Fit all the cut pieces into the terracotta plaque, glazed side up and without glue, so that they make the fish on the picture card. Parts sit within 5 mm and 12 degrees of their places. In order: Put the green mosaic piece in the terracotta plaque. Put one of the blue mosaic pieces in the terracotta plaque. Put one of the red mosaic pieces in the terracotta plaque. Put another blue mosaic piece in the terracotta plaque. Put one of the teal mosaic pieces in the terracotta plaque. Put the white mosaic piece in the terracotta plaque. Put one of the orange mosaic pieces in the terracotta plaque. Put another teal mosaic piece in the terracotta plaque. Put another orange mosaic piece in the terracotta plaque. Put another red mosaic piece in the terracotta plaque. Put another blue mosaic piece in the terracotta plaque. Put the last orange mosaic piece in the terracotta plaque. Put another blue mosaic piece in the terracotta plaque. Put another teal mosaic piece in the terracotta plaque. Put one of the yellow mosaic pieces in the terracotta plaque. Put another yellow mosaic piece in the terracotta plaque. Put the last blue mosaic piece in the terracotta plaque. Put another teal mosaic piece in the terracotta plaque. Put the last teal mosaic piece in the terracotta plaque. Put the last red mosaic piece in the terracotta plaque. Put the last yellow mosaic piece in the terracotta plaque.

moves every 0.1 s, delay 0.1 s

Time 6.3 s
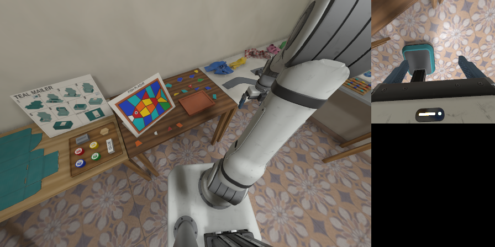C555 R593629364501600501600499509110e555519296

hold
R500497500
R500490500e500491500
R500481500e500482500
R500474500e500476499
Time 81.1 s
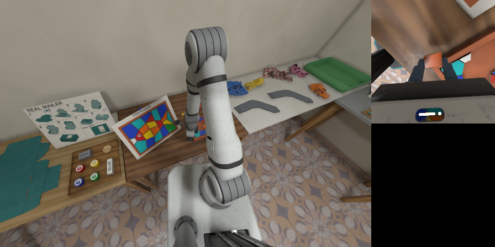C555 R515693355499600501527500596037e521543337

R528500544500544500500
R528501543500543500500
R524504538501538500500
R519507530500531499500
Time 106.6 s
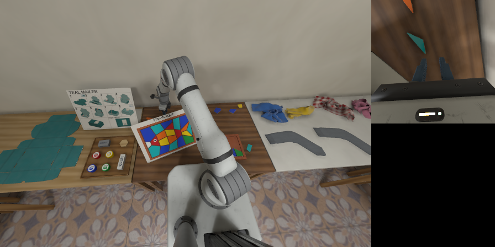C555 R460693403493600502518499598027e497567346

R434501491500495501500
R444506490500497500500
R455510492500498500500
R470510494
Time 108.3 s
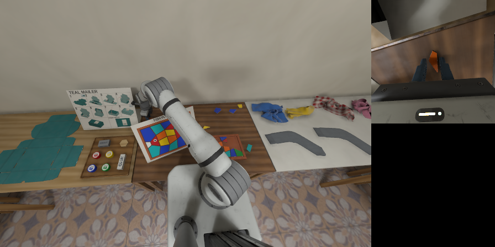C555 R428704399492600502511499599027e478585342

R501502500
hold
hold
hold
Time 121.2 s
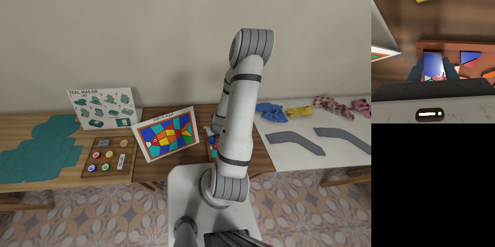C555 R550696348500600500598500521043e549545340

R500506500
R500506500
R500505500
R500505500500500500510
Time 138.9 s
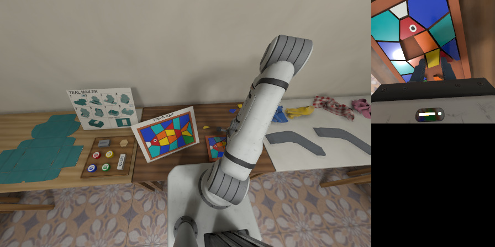C555 R575699341500600500519500598033e572547335

R500494500
R498488502500499500500
R493486509500497500500
R486489517500493500500
R478494527500490500500
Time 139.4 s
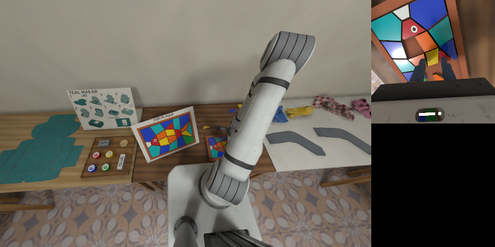C555 R573695343500600500516500599033e567543334

R471498534500487500500
R466499541501484500500
R464500544501483500500
R462500546500482500500
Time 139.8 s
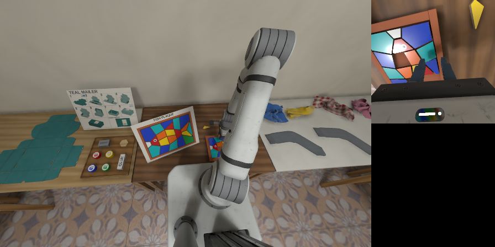C555 R563693355501600501500499600033e558543337

R463501545500483500500
R468505539500485500500
R474510531501488501500
R483510521501492501500
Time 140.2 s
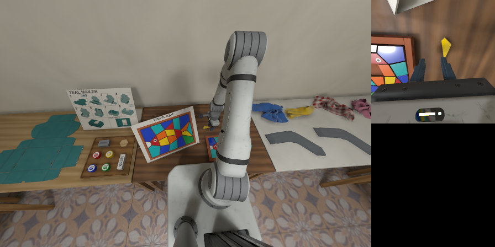C555 R547695374501600500474500597033e543549344

R489507513501495500500
R495503506
hold
R501500500500500501500
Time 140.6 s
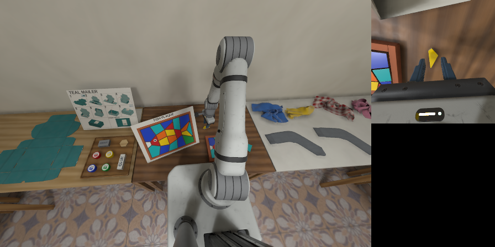C555 R543697379501600501468499595033e541551346

hold
hold
hold
R500507500
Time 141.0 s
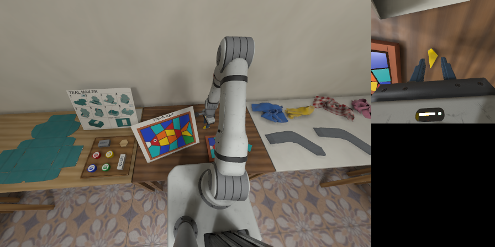C555 R543697379500600501468499595033e541551346

R501514500
R500518501
R500515501
R500510500
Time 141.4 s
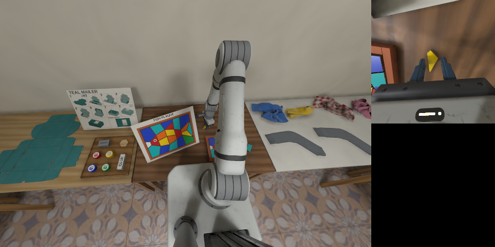C555 R543703379500600501468499595033e542555349

R500505499500500500486
R500502500
R499500500
hold
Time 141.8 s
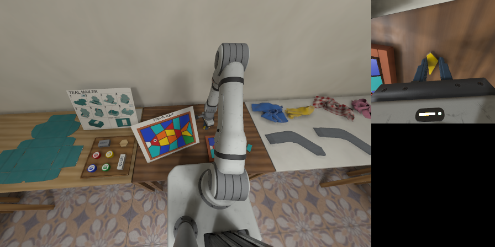C555 R543705379500600501468499595023e542557351

hold
R500500500500500500496
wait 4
R500492500
R500483499
R502476498500501500500
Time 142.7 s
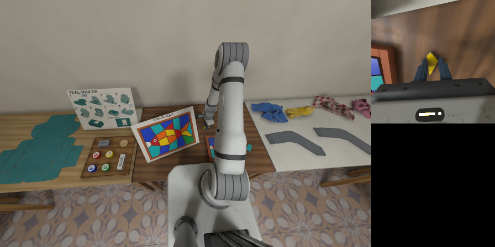C555 R543702379500600501468499595023e541555349

R505475494500503500500
R513478488500507500500
R522483479500511500500
R532490470500515500500
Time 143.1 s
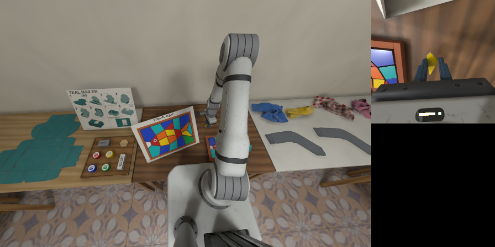C555 R546694376500600501474499597023e543548344

R539496463500518500500
R542500460499520500500
R543500460499521500500
R543500460499521500500
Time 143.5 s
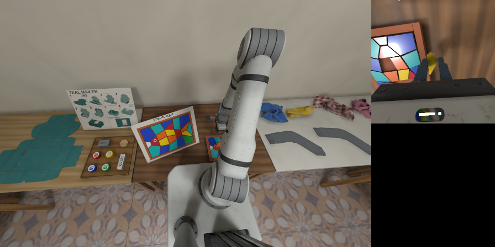C555 R564692359500600501503499600023e558543337

R543500459500521499500
R543500459500520499500
R542500461500520500500
R537504467499518500500
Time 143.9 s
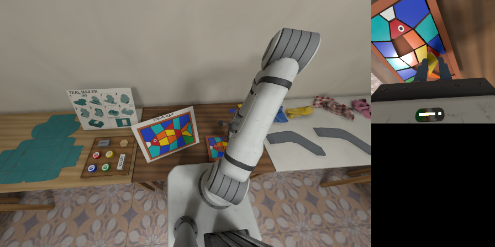C555 R579692345501600501528499596023e569542331

R530508473499514500500
R520508481499509500500
R513505489500506500500
R506502495
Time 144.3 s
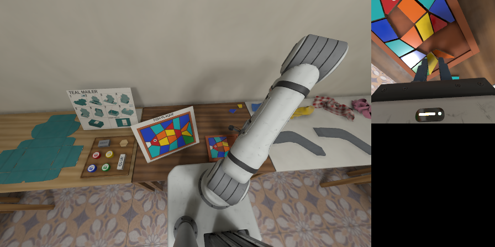C555 R590695335500600500545500589023e582544325

hold
R500500500
hold
hold
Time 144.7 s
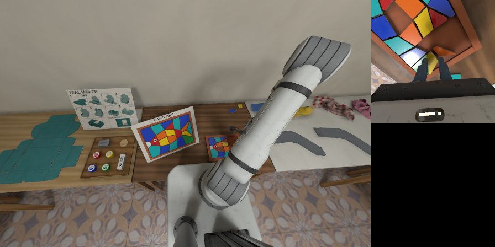C555 R591695334500600500547499589023e584544325

hold
R500501501
R500503501
R500505501
R501506501
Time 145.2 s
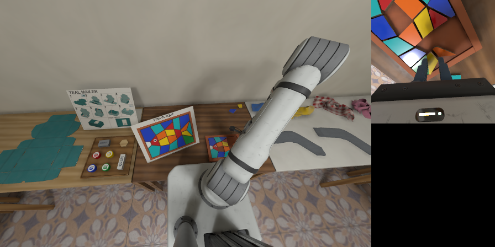C555 R591696334500600500546500589023e584545325

R501506501
R500506500
R499505500500499500510
R500503500500499500506
